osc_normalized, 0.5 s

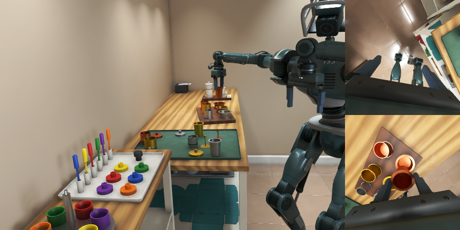R 34 -753 168, 2 0 -100, -96 -27 -2, 58. L 391 143 253, 0 0 -100, 0 -100 0, 110. Base. Camera 1340 806 536, -50 -83 -26, -85 53 -7

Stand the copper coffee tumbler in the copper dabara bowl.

[-0.035, -0.055, -0.067, 0.003, 0.011, -0.018, 0.06, 0.000, 0.000, 0.000, 0.000, 0.000, 0.000, -1.00, 0.000, 0.000, 0.000]
